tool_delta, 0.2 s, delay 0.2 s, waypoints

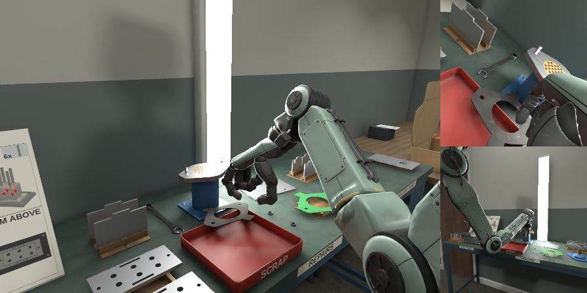R 72 321 613, 2 100 -9, -82 7 57, 25, tips 22 26 129, 22 87 131, 8 52 90, -14 48 80. Base. Camera 396, 0 28 96, 100 0 0

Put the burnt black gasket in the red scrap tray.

R502502507500500500501t500501500i500500500m500500500r500500500 B500500500
